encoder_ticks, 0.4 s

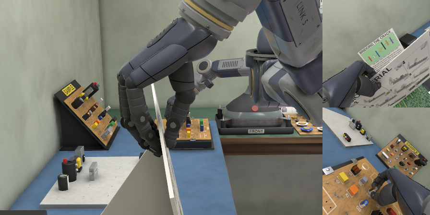R joints 82 77 -92 65 116 -58 -60, 497 -477 61, 7 5 -100, 84 53 9, 9, tips 15 35 124, 24 59 125, 6 58 124, -10 43 56, -22 42 51. L joints 104 102 -39 34 85 -110 -46, 169 716 376, -3 -10 -99, -97 -24 5, 0, tips 15 -39 123, 21 -52 125, 5 -50 124, -12 -49 122, -28 -50 109. Torso joints 535. Base. Camera 7 1209 531, 30 -93 -22, -95 -30 -3
2976,2929,997,2791,3365,1393,1360,9,15,35,124,24,59,125,6,58,124,-10,43,56,-22,42,51,3228,3206,1599,2432,3013,798,1529,0,15,-39,123,21,-52,125,5,-50,124,-12,-49,122,-28,-50,109,535,0,0,2048

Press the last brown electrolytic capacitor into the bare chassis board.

2969,2913,993,2773,3359,1395,1346,0,16,50,119,22,52,123,5,52,122,-11,42,56,-22,42,51,3228,3208,1600,2437,3015,796,1534,0,18,-72,105,19,-27,110,5,-40,119,-12,-47,121,-28,-50,109,534,0,0,2048
